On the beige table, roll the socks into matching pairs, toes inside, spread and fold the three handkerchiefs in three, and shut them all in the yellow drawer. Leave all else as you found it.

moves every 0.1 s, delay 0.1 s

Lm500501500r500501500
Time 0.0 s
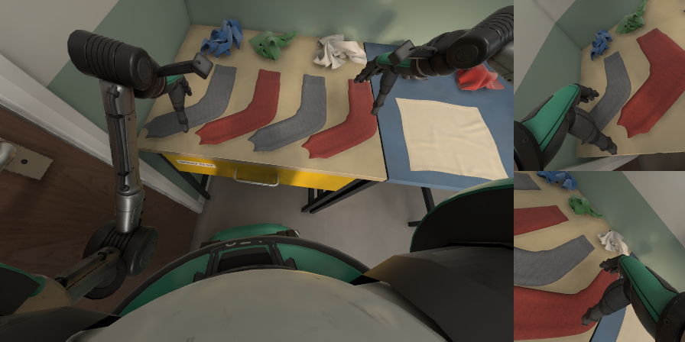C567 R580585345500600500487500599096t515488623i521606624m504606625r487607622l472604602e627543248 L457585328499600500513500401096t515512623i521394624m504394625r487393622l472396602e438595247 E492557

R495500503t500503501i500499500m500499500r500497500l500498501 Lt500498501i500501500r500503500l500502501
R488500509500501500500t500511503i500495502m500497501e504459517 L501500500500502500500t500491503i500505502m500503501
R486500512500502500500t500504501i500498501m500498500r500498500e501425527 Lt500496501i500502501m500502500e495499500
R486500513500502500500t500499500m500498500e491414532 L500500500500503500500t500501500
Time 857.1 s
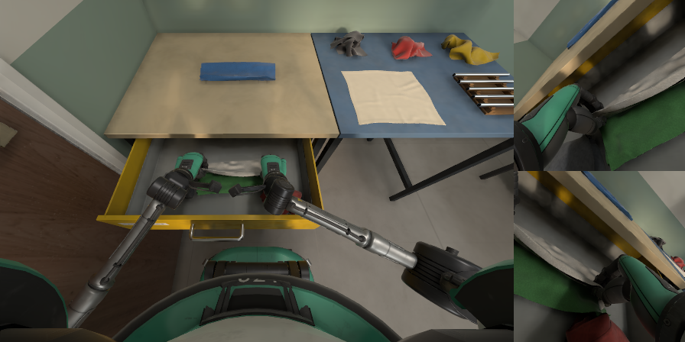C562 R510633319500597523500477597000t515538625i522553626m504552626r487547622l472549610e587592244 L454631321500597523500523403000t515460624i521446625m504444625r487450622l473448609e414592210 E500550

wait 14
Rt500510497r500501500
Rt500506498i499497499m500500499r500504500l500504500 Lt500498499i500501500m501500500r500497500l499497500
Rt500501499i499502499m500504499r500506499l500508500 Lt500502500i500498500m500499500r500494500l500494500
Rt500498499i500506500m500505499r501506499l500509500 Lt500503500i500497500r500493500
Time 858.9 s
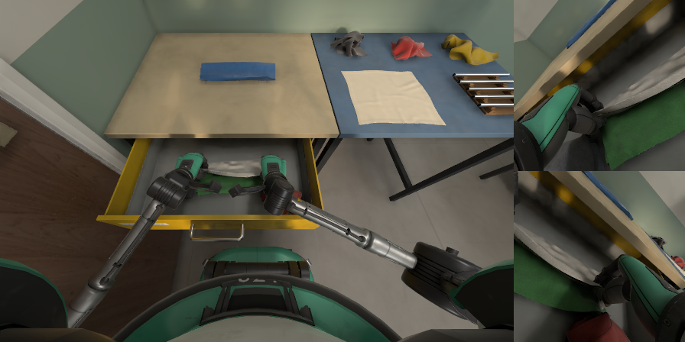C562 R510633319500597523500477597000t515538625i521553626m504552626r487548622l472550610e587592244 L454631321500597523500523403000t515460624i521446625m504444625r487449622l473447609e414592210 E500550

Ri500505499m500505500r500508500l500507500 Lt500504500l500495500
Lt500502500
Rt500496500i500503500m500503500r500506501l500504500 Lt500504500i500497500m500497500r500496500l500495500
Rr500504500l500504500
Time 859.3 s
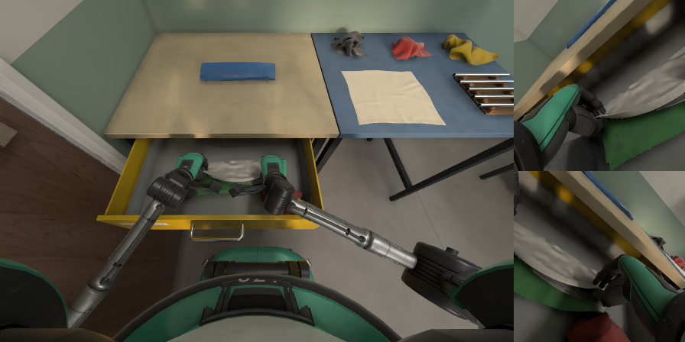C562 R510633319500597523500477597006t515537624i521558625m504558625r487557621l472559609e587592244 L454631321500597523500523403006t515464624i521443625m504443625r487443622l473441609e414592210 E500550

R500499499m500502500 L500499499l500498500
hold
Rt500497500i500503500m500504500r500503500l500503500 Lt500503500i500496500m500496500r500497500l500497500
Rm500503500
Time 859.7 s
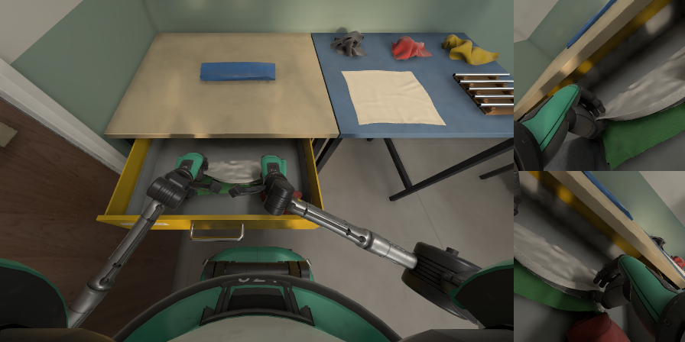C562 R510633319500597523500477597011t515533624i521560626m504560625r487561621l472563609e587592244 L454631321500597523500523403011t515467624i521440625m504440625r487439622l473437609e414592210 E500550

R500500499 L500500499
hold
Rt500497500i500503500m500503500r500503500l500503500 Lt500503500i500497500m500497500r500497500l500497500
Rt500497500i500503500
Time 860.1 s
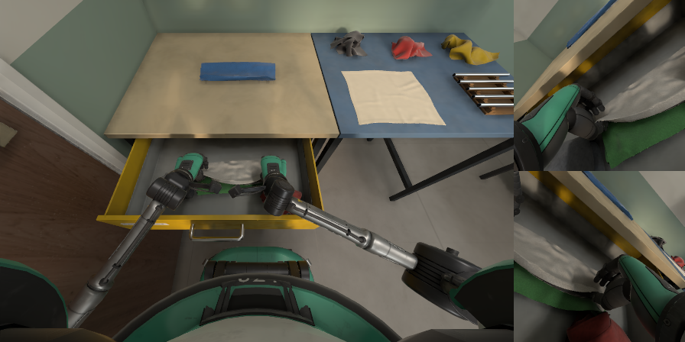C562 R510633318500597523500477597017t515531624i521563625m504563625r487563621l472565609e587592244 L454631320500597523500523403018t515469624i521437625m504437625r487436622l473434609e414592210 E500550

R500500499t500496500i500504500m500504500r500504500l500503500 L500500499t500505500i500495500m500495500r500495500l500495500
R500499498t500496500i500504500m500504500r500504500l500504500 L500499498
L500499498t500504500i500496500m500496500r500496500l499496500
R500498498t500497500i500503500m500503500r500503500l500504500 L500498498
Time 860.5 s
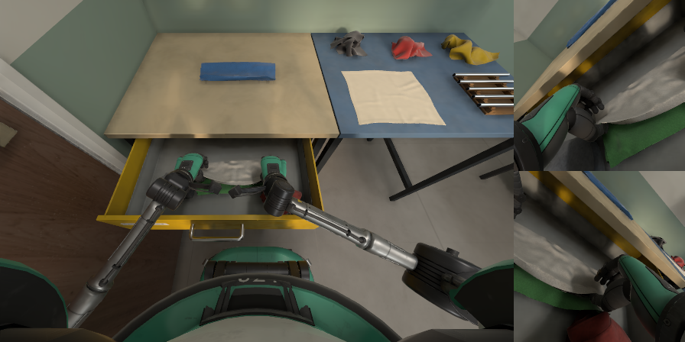C562 R510633318500597523500477597025t515527624i521567625m504567625r487568621l472569610e587592244 L454631320500597523500523403027t515474624i521432625m504432625r487432622l473430609e414591210 E500550

R500498497t500497500i500503500m500503500r500503500l500503500 L500498497t500503500i500498500m500498500r500497500l500497500
R500497496t500497500 L500497496
R501496495t500497500i500503500m500503500r500503500l500503500 L500496496t500503500i500498500m500498500r500498500l500498500
R501495495 L500495495
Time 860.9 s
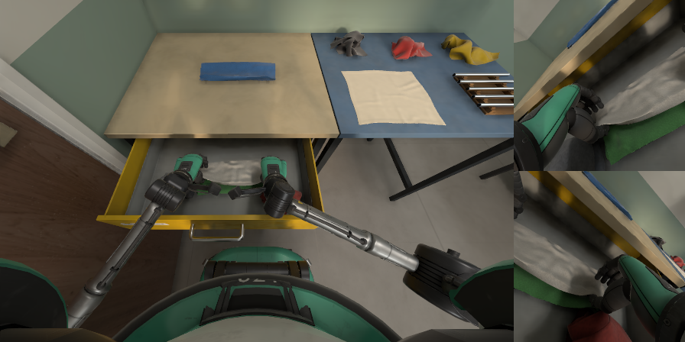C562 R510632317500597523500477597033t515523624i521571625m504571625r487571622l472573610e587592243 L454631319500597523500523403033t515477624i521429625m504429625r487428622l473426609e414591209 E500550

R500494495t500497500i500503500m500503500r500503500l500503500 L500494494t500503500i500497500m500497500r500498500l500498500
R500494495 L500494494l500498500
R500495495m500501500r500501500 L500494496
R500497497 L500497497
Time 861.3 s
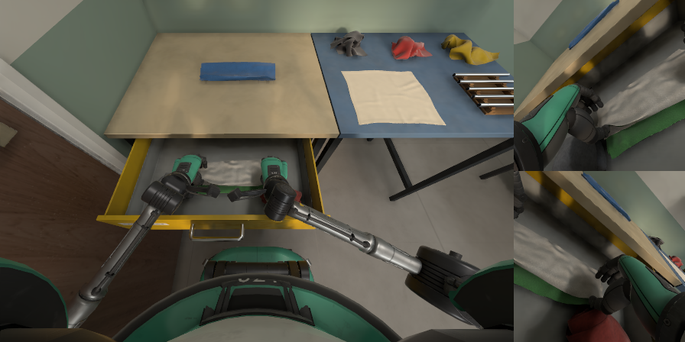C562 R510630315500597523500477597039t515520624i521574626m504574625r487575622l472576610e588592242 L454628317500597523500523403038t515480624i521426625m504426625r487426622l473424609e413590207 E500550

L500499499
hold
hold
R495502498497497500500 L500503498497501500500
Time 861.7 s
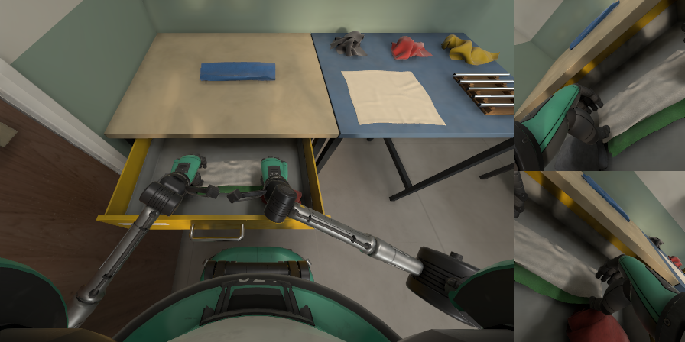C562 R510630314500597523500477597040t515520624i521574626m504574625r487575622l472577610e588592242 L454628316500597523500523403039t515480624i521426625m504426625r487426622l473424609e413590206 E500550

R489505496494494500500 L500506496494502500500
R487506496493492500500 L500507495493502500500e490497509
R488506497493491499500 L500506496493502500500e491498510
R491505497493491499500 L500506497492503500500
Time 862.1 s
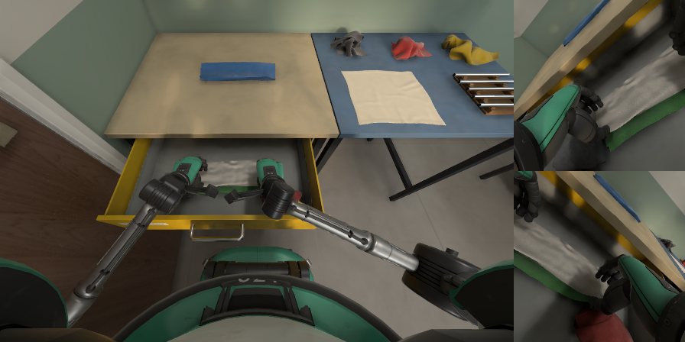C562 R506632313499599515491485598040t515520624i521574626m504574625r487575622l472577610e587593244 L454630314500599515498515401039t515480624i521426625m504426625r487426622l473423609e411589208 E500550

R493505498493492500500 L500506498493503500500
R495504499495495500500 L500505499496502500500
R497505499 L500505499498500500500
R497504499 L500504500
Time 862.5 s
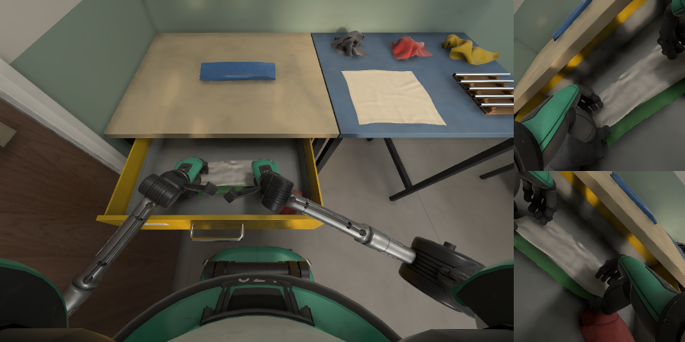C562 R504634312499600507482493598040t515520624i521574626m504574625r487575622l472577610e586592246 L454632313500600507495507400039t515480624i521426625m504426625r487426622l473423609e409589212 E500550

R498504499e500499502 L500504500
R498504499 L500503500
R499504500 L500503499
R499503499 L500502499
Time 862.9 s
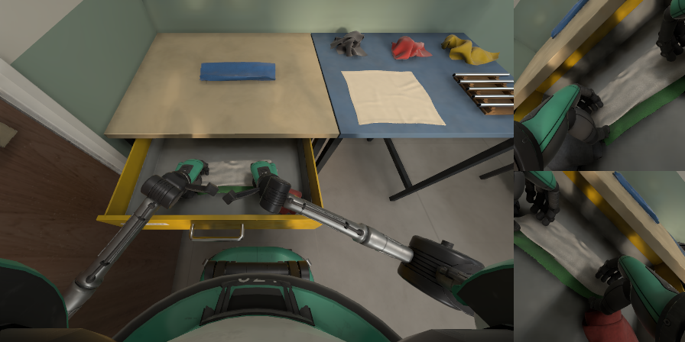C562 R503636311499600507482493598040t515520624i521574626m504574625r487575622l472577610e586592247 L454634313500600507495507400039t515480624i521426625m504426625r487426622l473423609e409589212 E500550

R500503500 L500502500
L500501500
hold
hold
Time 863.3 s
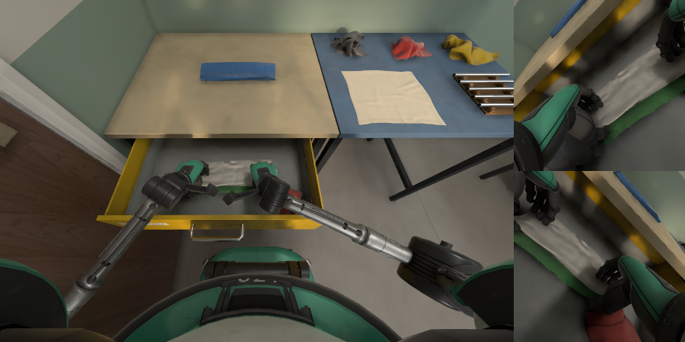C562 R503637311499600507482493598040t515520624i521574626m504574625r487575622l472577610e585592247 L454635313500600507495507400039t515480624i521426625m504426625r487426622l473423609e409589212 E500550

hold
R500500500 L500501500
R499502501
R499502502 L500502501
R499502503 L500502501
R500501502
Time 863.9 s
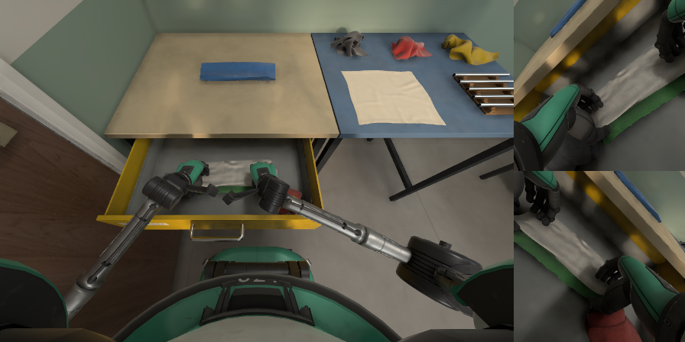C562 R502637312499600507482493598040t515520624i521574626m504574625r487575622l472577610e585592247 L454635313500600507495507400039t515480624i521426625m504426625r487426622l473423609e410589212 E500550

hold
hold
hold
R500501500 L500501500
hold
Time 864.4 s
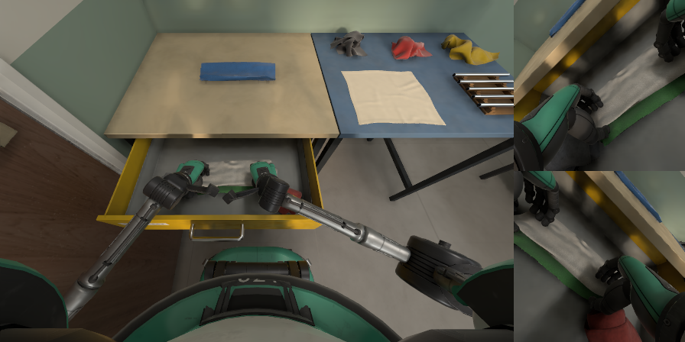C562 R502638312499600507482493598040t515520624i521574626m504574625r487575622l472577610e585592247 L454636313500600507495507400039t515480624i521426625m504426625r487426622l473423609e410589212 E500550

R500502500 L500502500
R500501501
hold
R500500503 L500500501
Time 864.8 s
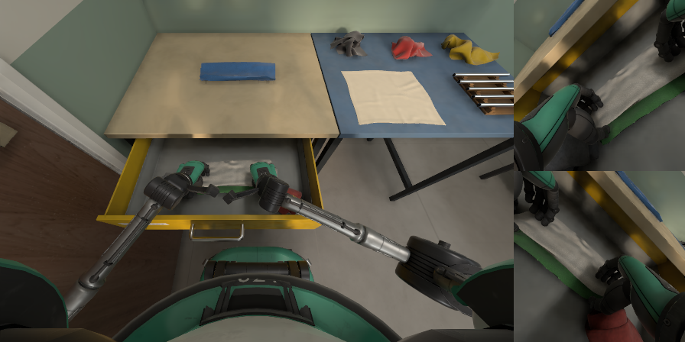C562 R502638313499600507482493598040t515520624i521574626m504574625r487575622l472577610e585592247 L454637314500600507495507400039t515480624i521426625m504426625r487426622l473423609e410590212 E500550

R500500504 L500500503
R500499505 L500500505
R500499505 L500499506
R500500506 L500500506
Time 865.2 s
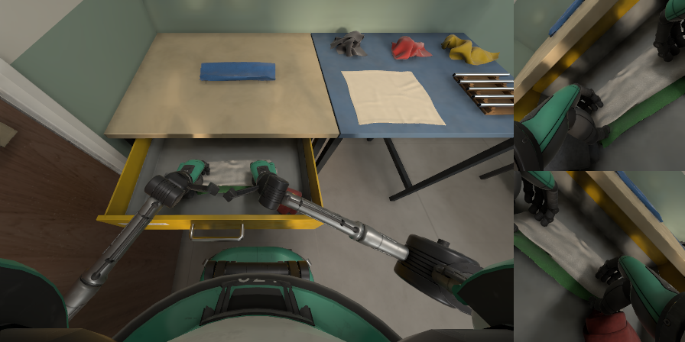C562 R502638314499600507482493598040t515520624i521574626m504574625r487575622l472577610e584592248 L454637315500600507495507400039t515480624i521426625m504426625r487426622l473423609e410590213 E500550

R500500504 L500500504
L501500502
hold
hold
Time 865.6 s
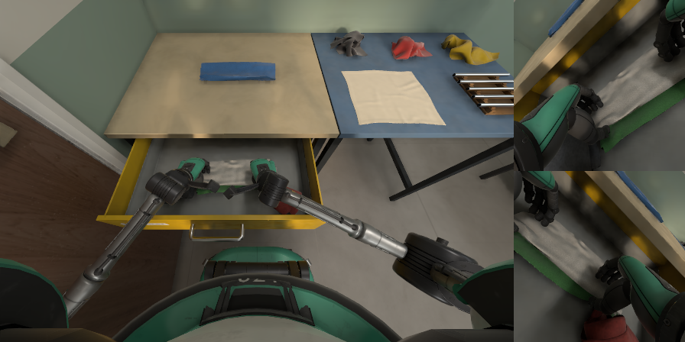C562 R502638315499600507482493598040t515519624i521574626m504574625r487575622l472577610e584592248 L454637316500600507495507400039t515480624i521426625m504426625r487426622l473423609e411591214 E500550

R500501500
R499502500 L500501499
R499502500 L500502499
R499502500 L500503499
hold
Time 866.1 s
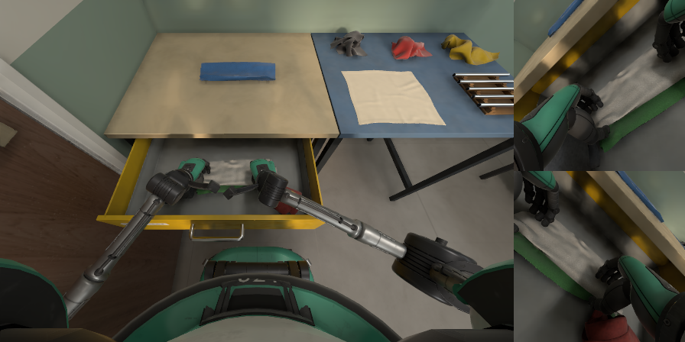C562 R502639316499600507482493598040t515519624i521574626m504574625r487575622l472577610e584593248 L454637316500600507495507400039t515480624i521426625m504426625r487426622l473423609e411591214 E500550

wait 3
R500500500 L500500500
R500501500 L500501500
R500502500 L500502500
R500503500 L500503500
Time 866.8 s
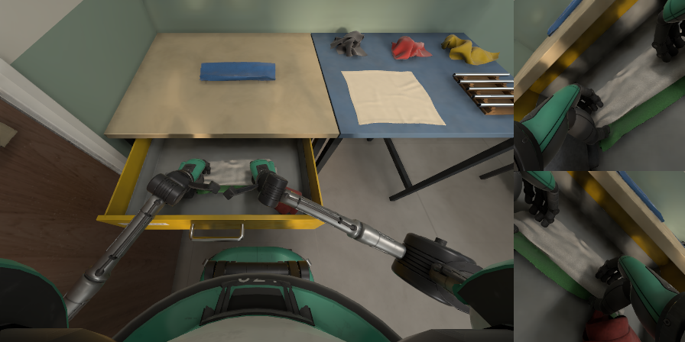C562 R502640316499600507482493598040t515520624i521574626m504574625r487575622l472577610e584593248 L454638316500600507495507400039t515480624i521426625m504426625r487426622l473423609e411591214 E500550

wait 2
Rt501500500
Lt501500501
hold
R501501502 L500500502
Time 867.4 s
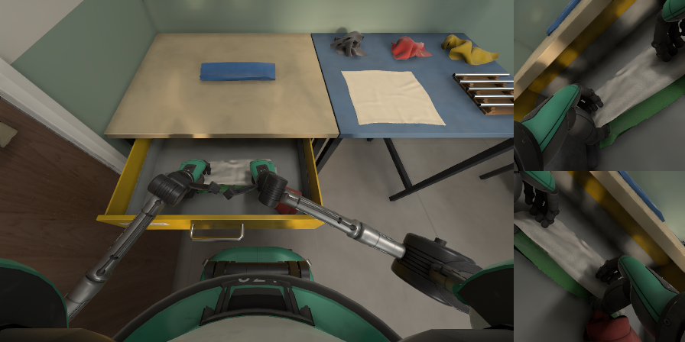C562 R502640316499600507482493598040t514519624i521574626m504574625r487575622l472577610e583593248 L454638316500600507495507400039t515480624i521426625m504426625r487426622l473423609e411591214 E500550

R501501504 L500501504
R500501506 L500501506
R500502506 L500501506t501500500
R500502506 L500501506
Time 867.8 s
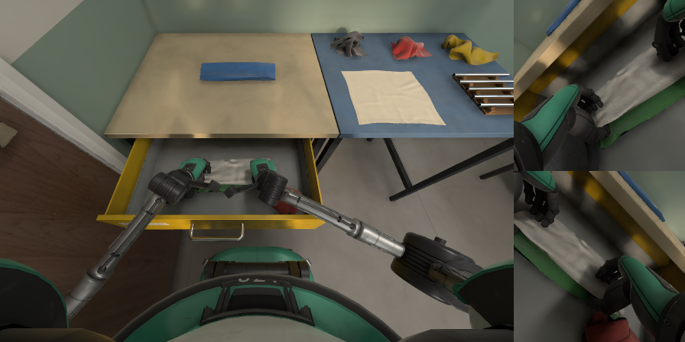C562 R502640317499600507482493598041t515519624i521574626m504574625r487575622l472577610e583593249 L454638318500600507495507400040t515481625i521426625m504426625r487426622l473423609e411591215 E500550

R501502506t500502500 L500501506
R501502507 L500502506
R501502507t500503500 L500502506
R500502506t500503500 L500502506
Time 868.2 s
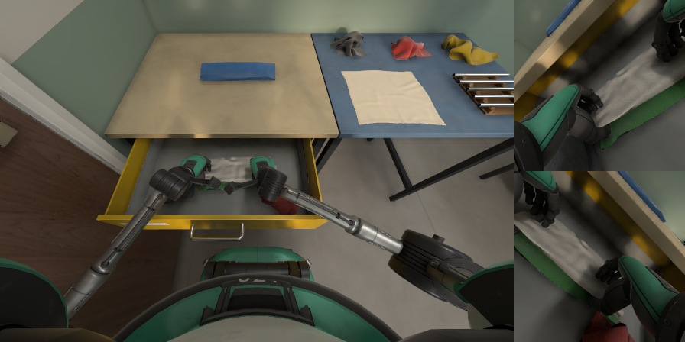C562 R502640319499600507482493598041t516518624i521574626m504574625r487575622l472577610e583592250 L454638320500600507495507400041t515482625i521426625m504426625r487426622l473423609e412592217 E500550

R500502506t500503500 L499502507t500498499
R500502507t500504500 L499502506
R500502507 L499502506
R501502506t499503500 L500501506t500498500
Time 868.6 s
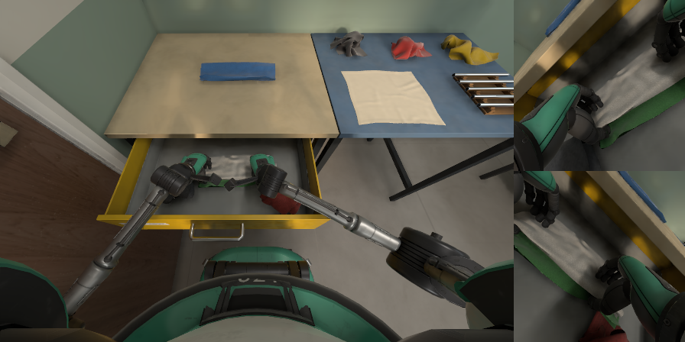C562 R502640322499600507482493598040t516519624i521574626m504574625r487575622l472577610e582592251 L454638322500600507495507400040t515481624i521426625m504426625r487426622l473423609e412592219 E500550

R501502506t499503500 L500501506
L500501504t500497500i499501500r500504500l500504500
Lt500495500i499503500m500502500r500505500l500506500
Rt499502500
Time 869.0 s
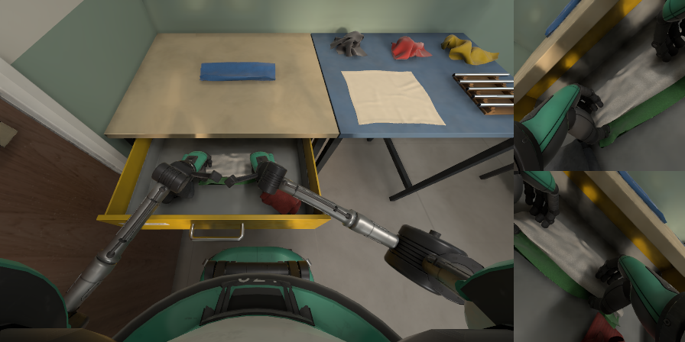C562 R502640323499600507482493598039t515520625i521574626m504574625r487575622l472577610e581592252 L454638324500600507495507400039t515480624i521426625m504426625r487427622l473424609e413593221 E500550

Lt500497500i500502500r500503500
Li500501500m500502500r500503500l500502500
Lt501500500l500502500
R501501501t499501500 L500500500t500501500l500502500
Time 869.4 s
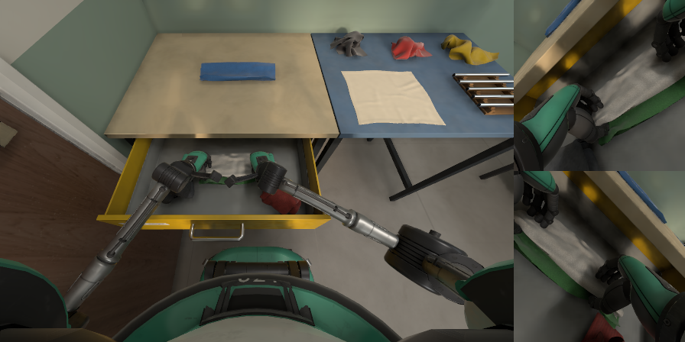C562 R502640324498600507482493598039t515520625i521574626m504574625r487575622l472577610e581592252 L454638324500600507495507400033t515476624i521429625m504428625r487432622l473430609e413593221 E500550

R501500501 L500499500r500501500l500502500
R501498501 L500497500
R500495500 L500494500
R500492500t500499500 L500492500
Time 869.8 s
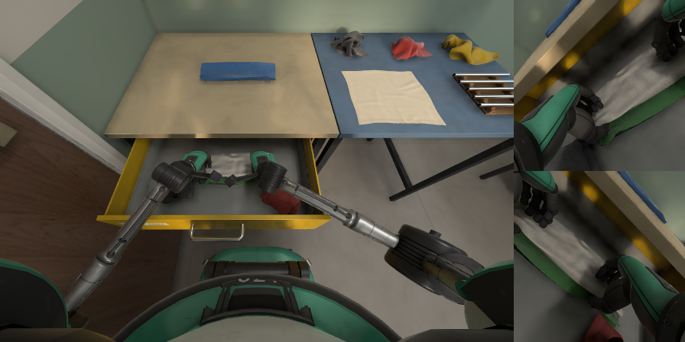C562 R502640323499600507482493598038t515521625i521574626m504574625r487575622l472577610e581592252 L454638324500600507495507400033t515477624i521429625m504429625r487434622l473432609e413593221 E500550

R500491499t500498500i500501500m500501500r500501500l500501500 L500490500
R501490499501502500500e502498502 L499489500501500500500t500501500i500499500m500499500r500498500l500498500
R502487498502504500500t501497500i500501500m500502500r500502500l500501500 L499487499502499500500t500503500i500498500m500498500r500494500l500494500
R504483496503505500500i500501500m500501500r500501500 L500483498503498500500t500505500i500495500m500495500r500491500l500490500
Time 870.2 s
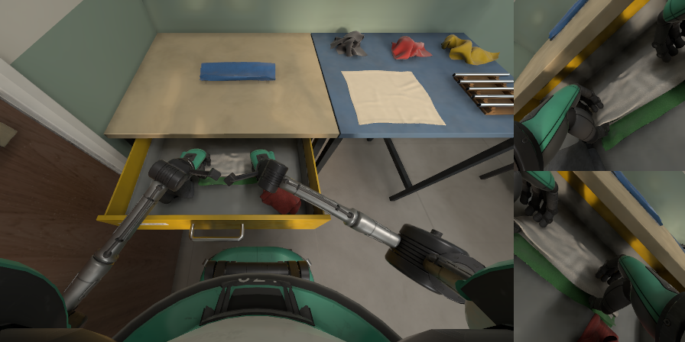C562 R502636323499600507483493598040t514520625i521575626m504575625r487575622l472577610e582592253 L454634324500600507495507400033t515477624i521429625m504429625r487433622l473432609e412592221 E500550

R506480494502505500500i500502500m500501500r500502500l500502500 L500479496502498500500t500503500i500497500m500497500l500493500
R508476493502505500500t500499500m500501500r500501500 L500475495502498500500t500504500i500497500m500496500r500494500l500494500
R509472493502505500500t500498500i500502500m500502500r500502500l500502500 L500472495502498500500i500498500
R511469492502505500500 L500470494503498500500i500498500m500497500l500497500
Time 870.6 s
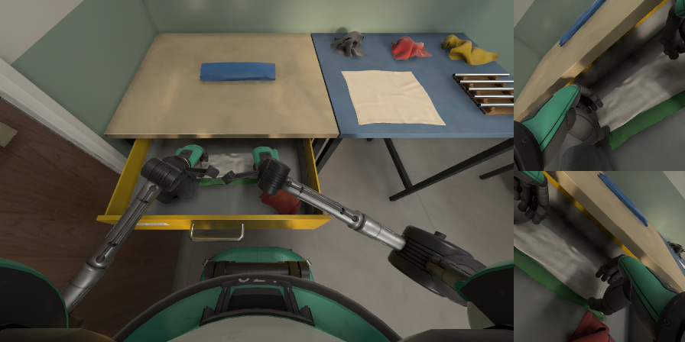C562 R504628322499599511490489599044t515518625i521577626m504576625r487577622l472579610e583592251 L454626323500599511498511401042t515481624i521425625m504425625r487424622l473422609e412592219 E500550

R511470492502505500500e507497500 L500470494502498500500m500499500
R507481494 L500480496501499500500
R502492498
R500499500500500500500
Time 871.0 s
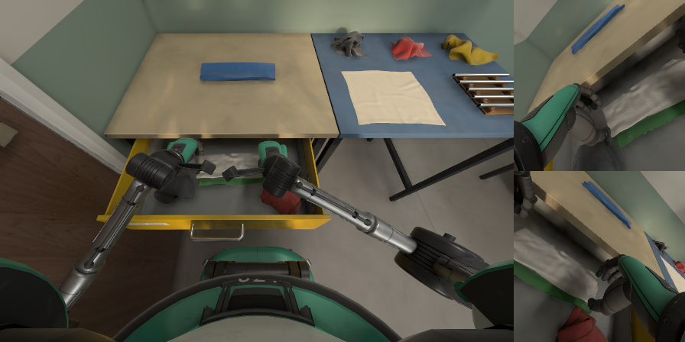C562 R508617319499599514496486599047t515516625i521578626m504578625r487578622l472580610e585591251 L454615321500599514500514401046t515483624i521423625m504422625r487422622l473420609e411592219 E500550

hold
R500498500 L500497500
R501485502498501500500 L500484502498500500500
R502471505495502500500 L500471505495500500500
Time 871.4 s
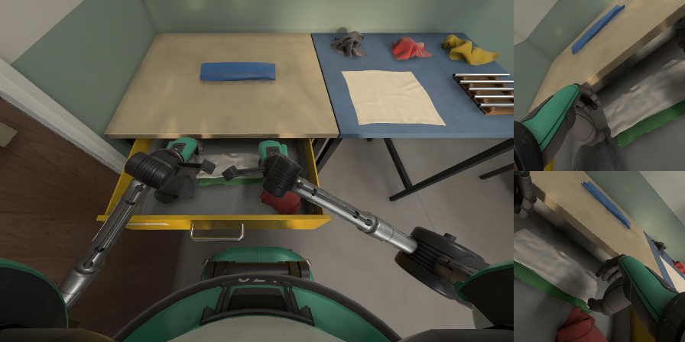C562 R508617319499599514496486599047t515516625i521578626m504578625r487578622l472580610e586591251 L454615321500599514500514401046t515483624i521423625m504422625r487422622l473420609e411591219 E500550

R503465509494502500500 L500466509494500500500e500501535
R502469511494502499500t500498500i500502500m500502500r500502500l500503500 L500469511494500500500t500503500i500497500m500497500r500497500l500498500
R502473514495501499500t500497500 L500473515495500500500
R502476518495501500500t500498500 L501476519495500500500
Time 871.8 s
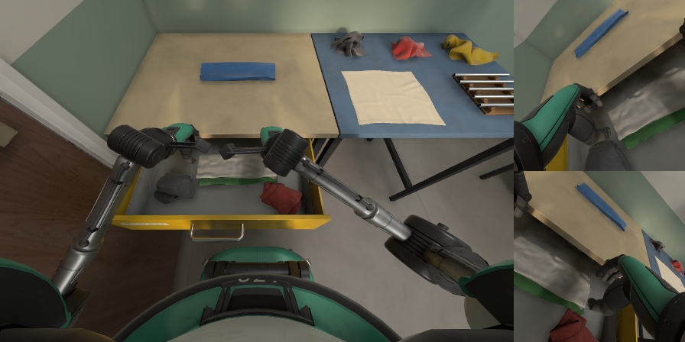C562 R509605321500600507499493600048t515516625i521578626m504578625r487579622l472581610e581590257 L454603323500600507500507400047t515484624i521422625m504422625r487422622l473419609e411592231 E500550

R502481523496500500500t500496500i500504500m500504500r500504500l500503500 L501481523496500500500t501504500i500496500m500497500r500496500l500497500
R501486527497500500500t500498500i500502500m500502500r500502500l500502500 L502486526496500500500t501503500i500498500r500497500
R501492528498500500500t500495500i500506500m500505500r500505500l501503500 L501492528t500506500i500495500m500495500r500495500l500495500
R500496529t500498500i500502500m500502500r500502500l500502500e494491516 L501496529t500502500i500498500m500498500r501498500l500498500
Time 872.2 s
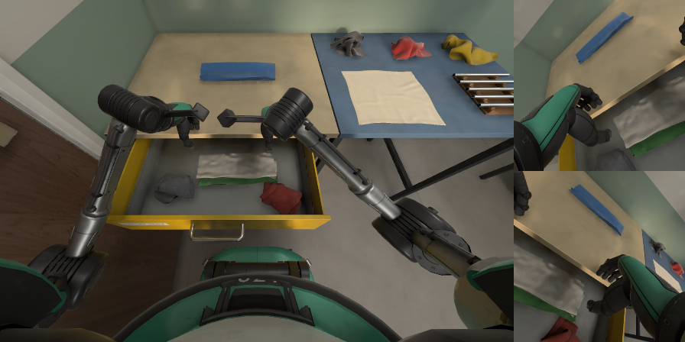C562 R510597330500600501500499600055t515512625i521582626m504582625r487582622l472585610e576587266 L454595332500600501500501400055t515488624i521418625m504418625r487417622l473415609e415591246 E500550

R500499530t500494500i500506500m500506500r500506500l501503500e495491515 L501499529t500506500i500494500m500494500r501494500l500495499
R500500531t500497500i500502500m500502500r500503500l500503500e494491514 L501500530t500502500i500498500m500498500r500498500l500499500
R501500532t500493500i500507500m500507500r500507500l500505498 L501499532t500507500i500493500m500494500r500494500l500495498
R501499533t500497500i500503500m500503500r500503500l500503499 L501499534t500502500i500499500m500499500r500499500l500499500
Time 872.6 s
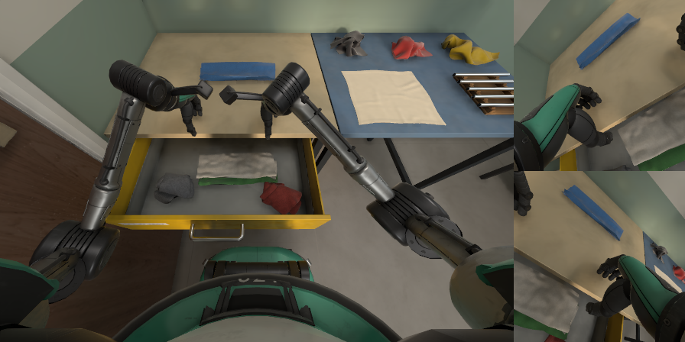C562 R510596342500600500500500600065t515507625i521587626m504587625r487587622l473589609e573583272 L455594344500600499501499400065t515493624i521413625m504413625r488412622l473410609e418589256 E500550

R500499535t500493500i500507500m500507500r500507500l500507497 L501499535501501500500t500506500i500494500m500494500r500494500l499494498
R500499536t500496500i500503500m500503500r500503500l499506498 L501500536t500501500i500499500m500498500r500498500l500498500
R501499538t500493500i500506500m500507500r500506500l499507497 L501500537t500507500i500493500m500493500r500493500l500495498
R501499539t500496500m500504500l499505498e491481519 L501500538t500502500i500498500m500498500r500499500l500499500
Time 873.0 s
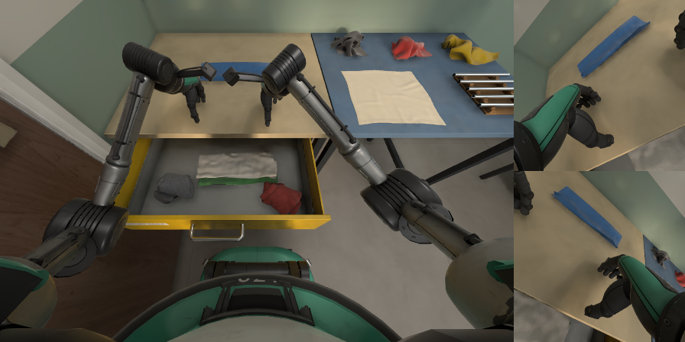C562 R510596356500600499499501600078t515500625i521593626m504593625r487594622l473592608e569579278 L455594358500600499500499400075t515498624i521408625m504408625r488408622l472406607e422585266 E500550

R500499540t500494500i500506500m500506500r500506500l500506497e490478520 L501500540t500507500i500494500m500494500r500494500l500495498
R501499542e487478519 L501500542t500502500i500498500m500498500r500498500l500498499
R500500544t500495499i499505499m500506500r500506500l500506497 L501500543t500507500i500493500m500493500r500493500l500494497
R500499546 L501500545501500501500t500502500i500498500m500498500r500498500l500498499
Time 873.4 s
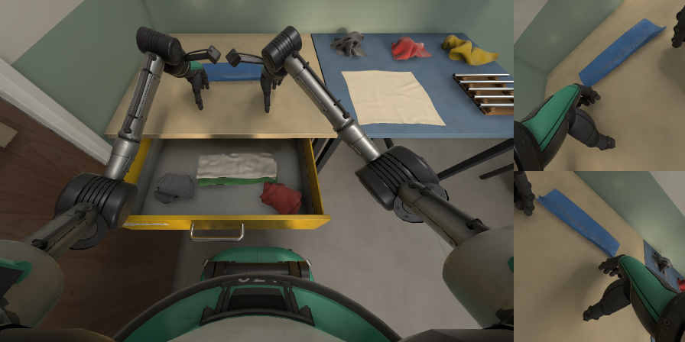C562 R510596373500600499499501600091t515493625i522600626m504599625r487600622l473598606e564571286 L455594374500600499500499400086t515504624i521403625m504403625r488402622l473402606e428578277 E500550

R500499547t501495499i500505499m500506500r500506500l499506497 L502500547t500506499i500495499m501493500r500493499l499495497e515466530
R501499546 L501499545t500505499i500495499m501494500r500494499l499496498e514461529
R501499530502501499500 L499499529e509473518
L500499511
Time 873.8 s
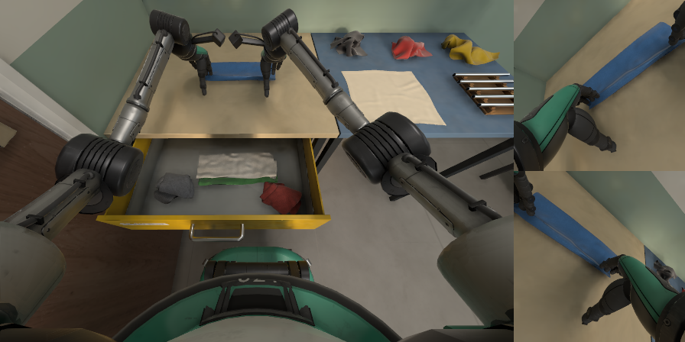C562 R510596391499600499499501600096t515488623i521605624m503606626r487607622l472604602e553558293 L455594393500600499500499400096t515510624i521396625m504396625r487396621l472397603e435564289 E500550

L500500501
R500499499501500500500
hold
hold
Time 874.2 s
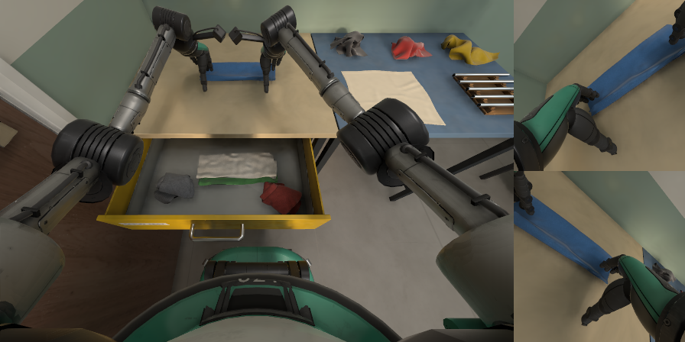C562 R510596394500600500500500600096t515488623i521606624m503606626r487607622l472604602e550555295 L455594396500600500500500400096t515512623i521396625m504394625r487394621l472395602e436561291 E500550

hold
hold
hold
R500500500
hold
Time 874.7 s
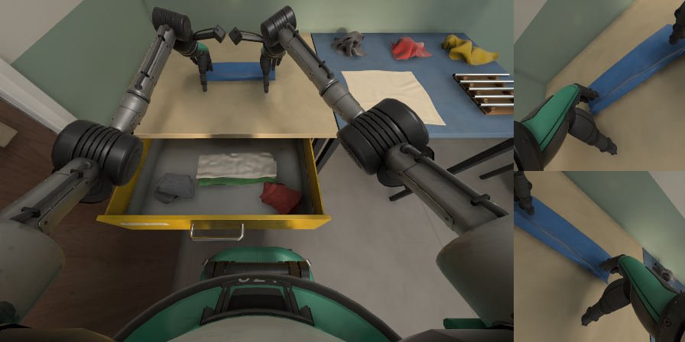C562 R510596394500600500500500600096t515488623i521606624m503606626r487607622l472604602e551555294 L455594396500600500500500400096t515512623i521396625m504394625r487394621l472395602e436562291 E500550

hold
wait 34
R500500500 L500500500
R499502504 L499502504
R499504509 L498504508
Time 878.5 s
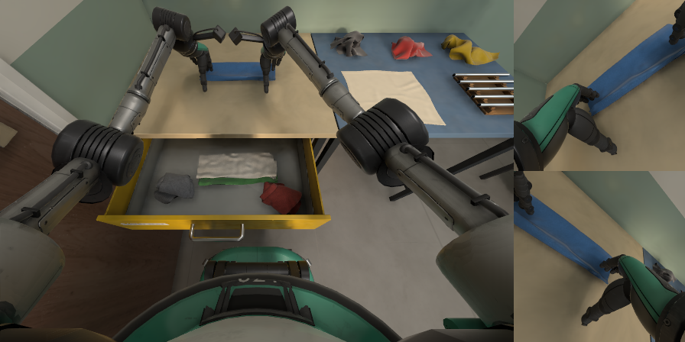C562 R510596394500600500500500600096t515488623i521606624m503606626r487607622l472604602e550555294 L455594396500600500500500400096t515512623i521396625m504394625r487394621l472395602e436562291 E500550

R498505510e490484505 L498505509
R499505508e492486504 L498506507
R500505505e495491502 L499506505
R500505502e496494501 L500504503
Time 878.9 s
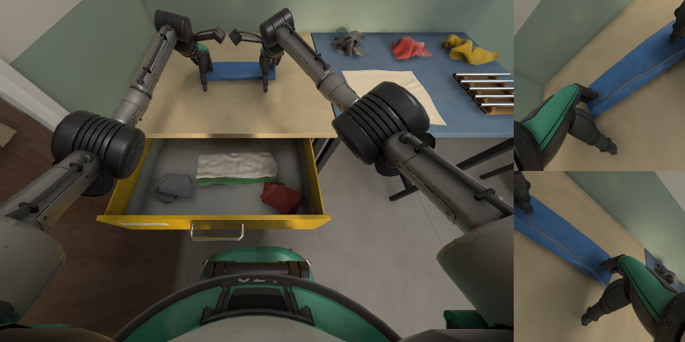C562 R510598398500600500500500600096t515488623i521606624m503606626r487607622l472604602e547550296 L454597399500600500500500400096t515512623i521396625m504394625r487394621l472395602e438559292 E500550

R500505501e498496501 L500505501
R500505501 L500505501
R500506501 L500506500
R500505501 L500504501
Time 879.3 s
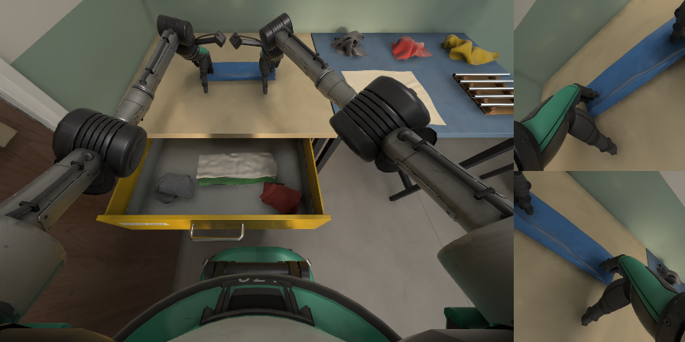C562 R510601398500600500500500600096t515488623i521606624m503606626r487607622l472604602e545548296 L454599400500600500500500400096t515512623i521396625m504394625r487394621l472395602e439558293 E500550

hold
Rm501500500
Lm499499500
hold
hold
